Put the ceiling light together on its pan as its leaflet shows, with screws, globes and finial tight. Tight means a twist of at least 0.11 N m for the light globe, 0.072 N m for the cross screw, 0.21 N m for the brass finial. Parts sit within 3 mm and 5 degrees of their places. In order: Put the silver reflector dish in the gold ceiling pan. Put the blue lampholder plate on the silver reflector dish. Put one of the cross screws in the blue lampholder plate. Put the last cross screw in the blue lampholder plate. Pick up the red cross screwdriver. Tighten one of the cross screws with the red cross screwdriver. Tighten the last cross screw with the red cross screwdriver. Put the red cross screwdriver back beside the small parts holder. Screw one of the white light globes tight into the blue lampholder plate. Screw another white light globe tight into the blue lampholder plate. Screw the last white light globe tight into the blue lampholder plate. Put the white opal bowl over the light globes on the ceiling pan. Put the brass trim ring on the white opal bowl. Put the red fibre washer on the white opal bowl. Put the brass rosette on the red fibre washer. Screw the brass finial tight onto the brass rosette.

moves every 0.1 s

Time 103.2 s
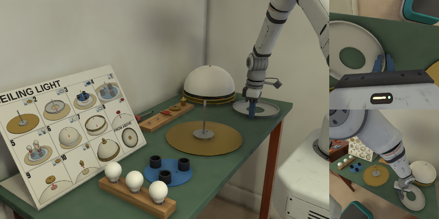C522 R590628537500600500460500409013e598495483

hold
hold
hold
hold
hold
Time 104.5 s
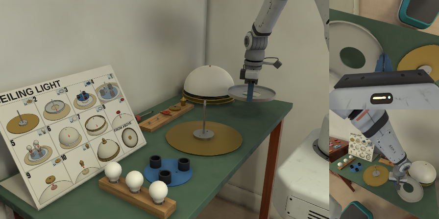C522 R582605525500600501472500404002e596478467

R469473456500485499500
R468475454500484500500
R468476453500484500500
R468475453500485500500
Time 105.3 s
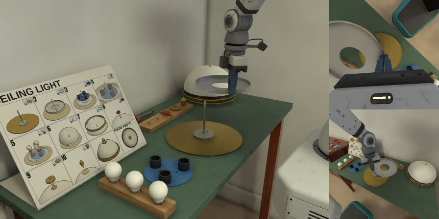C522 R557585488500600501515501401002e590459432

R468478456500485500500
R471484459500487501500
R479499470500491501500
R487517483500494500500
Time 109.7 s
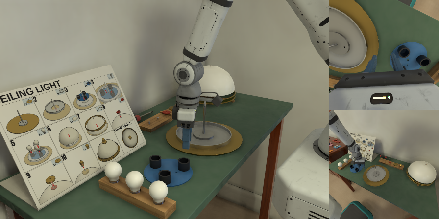C522 R515616456500600501477501403042e553476433

R449494474499531500500
R453496475499529500503
R464504481499522501500
R477512488499514501500
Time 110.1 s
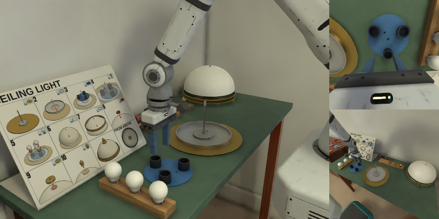C522 R496616446501600501440501420052e544480426

R489510495500507501500
hold
hold
hold
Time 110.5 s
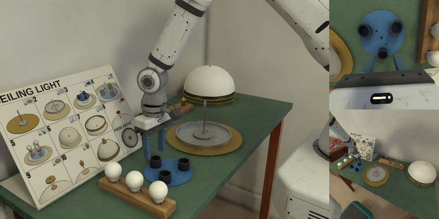C522 R493618444500600501435500424052e542482426

hold
hold
hold
R502505502499500500494
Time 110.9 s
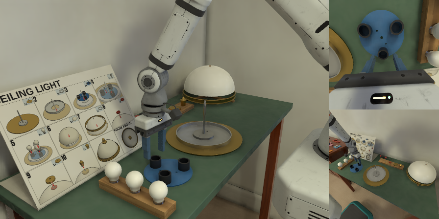C522 R493618444500600501436500424052e542482426

R503511503
R502513502
R500512500
R500511500
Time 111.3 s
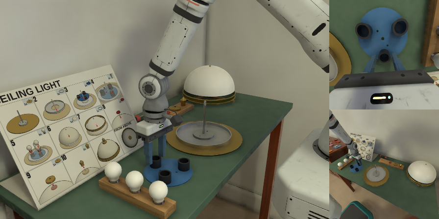C522 R494623445500600500436500424046e539485428

R500511500
R500509500
R500507500
R500504500
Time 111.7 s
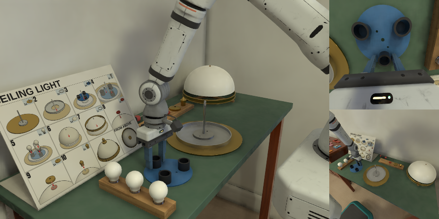C522 R494627445500600500436500424046e537488429

hold
hold
R500499500500500500460
R500499500500500500460
R500500500500500500460
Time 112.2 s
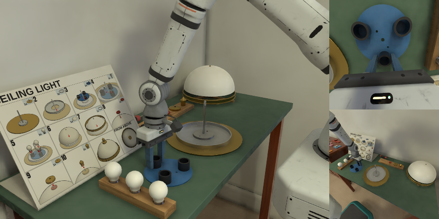C522 R494627445500600500436500424035e537488429

R500500500500500500465
hold
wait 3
R500491500
R501480500
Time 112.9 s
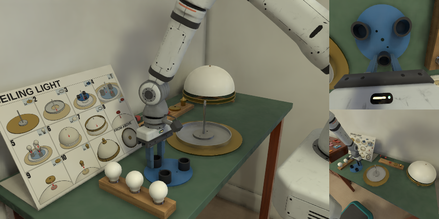C522 R493626445500600500436500424035e538487428

R503468501500502500500
R505461504500505499500
R512460512500513499500
R521464521500522500500
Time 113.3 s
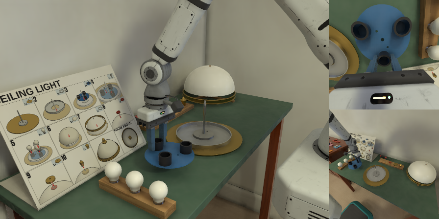C522 R496611447500600500429500430035e547478426

R529469529499532500500
R534473534499538500500
R537474536500540499500
R539475537500541499500
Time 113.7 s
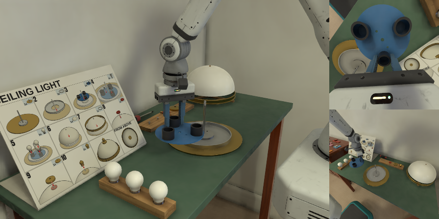C522 R510599461499600500403499476035e561469430

R539475538500542500500
R538475538500542500500
R538474538500542499500
R538474538500542499500
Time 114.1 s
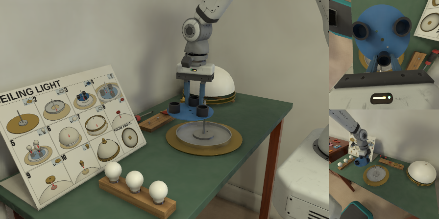C522 R524590475499600500405499531035e575464433

R538474538500542500500
R537475537500541500500
R535480534500538500500
R530488530500533500500
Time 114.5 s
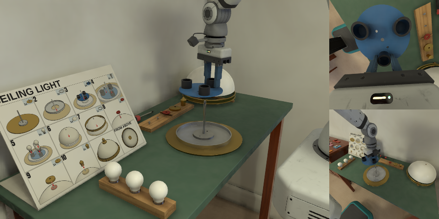C522 R542579493500600500446500584035e585461435

R518505519500520500500
R506522507
R499529500
R499527499
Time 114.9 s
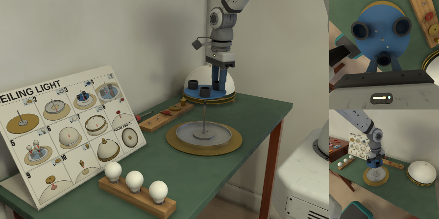C522 R547584498500600500462500593035e584463440

R500515500
R500505500
R500499499500500500500
R500499499
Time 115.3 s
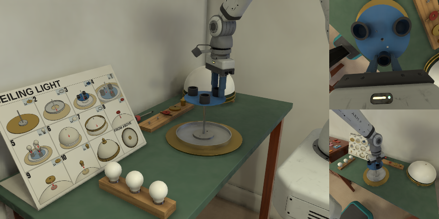C522 R547590498500600501462500592035e582465442

hold
hold
R500499500
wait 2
R501504500500500501500
R501509500
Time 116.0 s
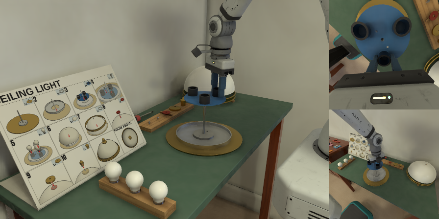C522 R547590498500600501462499592035e582465443

R501512500
R500511499
R500511500
R500510500
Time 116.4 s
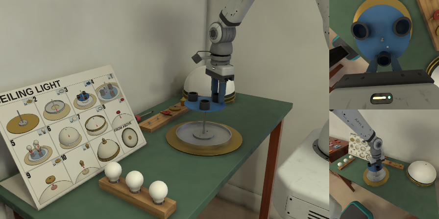C522 R547596498500600501462499592035e580467446

R500506500
hold
hold
hold
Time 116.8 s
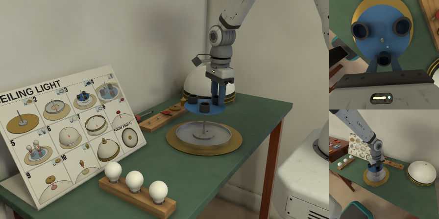C522 R547597498500600501462499592035e580468447

hold
R500513500
R500527500
R500534500
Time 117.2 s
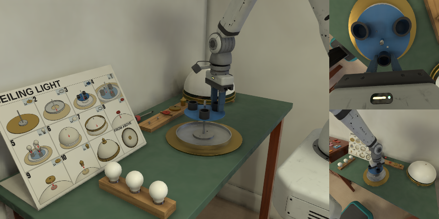C522 R547605498500600500462500592035e578471450

R500532500
R500531500
R500531500
R500525500
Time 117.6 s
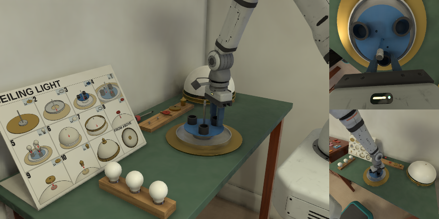C522 R547619498500600500462500592035e572478458

R500517500
R500510500
R500507500
R500503500
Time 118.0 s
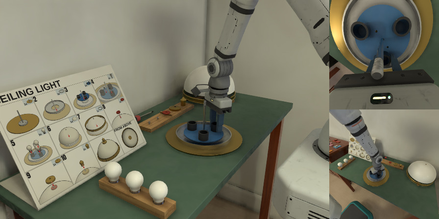C522 R547623498500600500462500592035e570482461

hold
hold
R500501499500500500514
R500501499500500500511
hold
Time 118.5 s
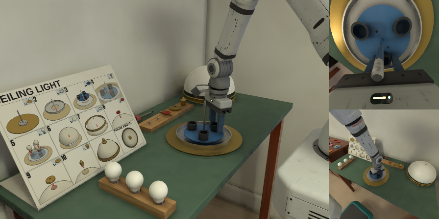C522 R547624498500600500462500592042e570482462

hold
hold
hold
R500475500
R500450500
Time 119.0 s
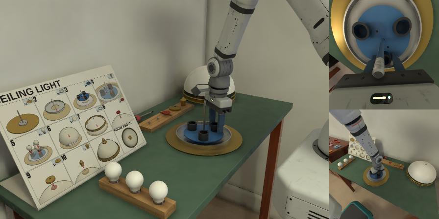C522 R547623497500600500462500592046e571480460

R501439500
R499444500
R493453502499499500500
R486464503499498501503
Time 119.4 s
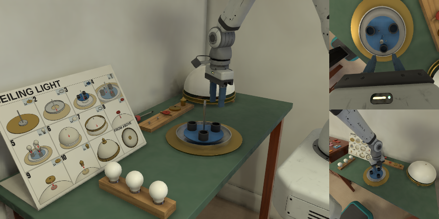C522 R546596498499600500461499592046e580468446

R479477505499497501500
R473488508499496502494
R467498509498496502500
R463505509498495503488
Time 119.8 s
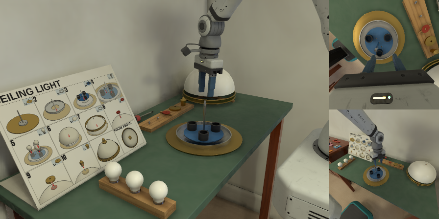C522 R535590501497600498457500590049e577469446

R459512510499494503500
R456517511499494503493
R453521512498494504500
R451525512498494504496
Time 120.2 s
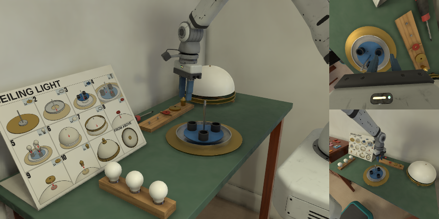C522 R519596505494600496450500586033e566479453

R450527512498493504500
R450527512498493504496
R450527512498493504500
R453527512498494504500
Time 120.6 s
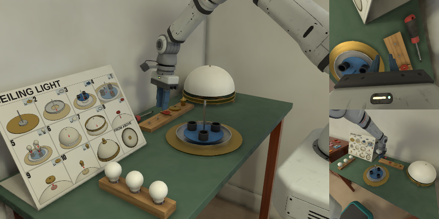C522 R494608511489599491440501580025e552496461

R464528509499496503500
R477527506500497502500
R489517502
R497506501500499501503
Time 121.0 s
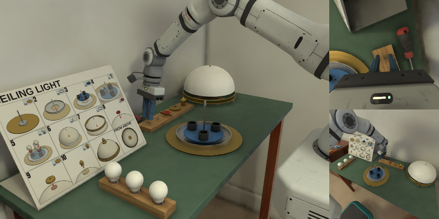C522 R483619513487599489436500577025e545509465

R500500501500500501500
hold
R501500500500500500496
hold
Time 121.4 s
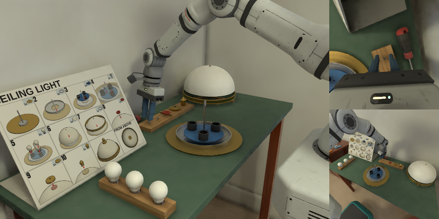C522 R483619514487598489436500577028e545509465

hold
hold
hold
hold
R500506501500500500494
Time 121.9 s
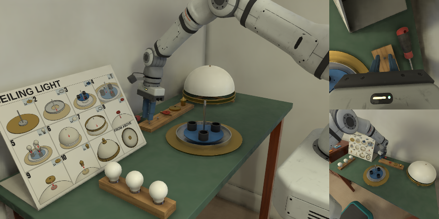C522 R483619514487598489436500577020e545509465

R501511501
R501512501
R500508500
R500504500
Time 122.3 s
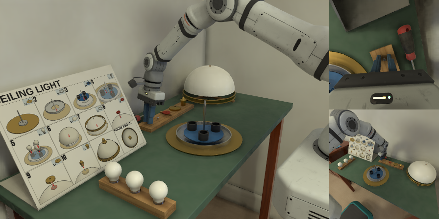C522 R483624514487598489436500577018e544512466

hold
hold
R500500500500500500494
hold
R500500500500500500494
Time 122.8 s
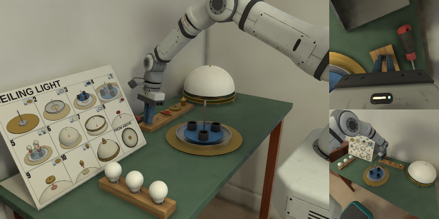C522 R483624514487598489436500577012e544512467

R500499500500500500496
R500499500500500500497
hold
hold
hold
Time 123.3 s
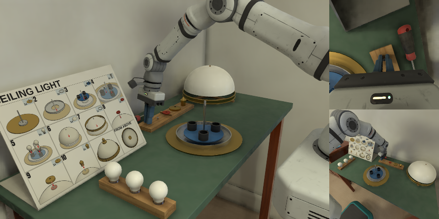C522 R483624514487598489436500577008e544512467

R500492500
R502483499
R513474497501501500500
R526471493500502500500
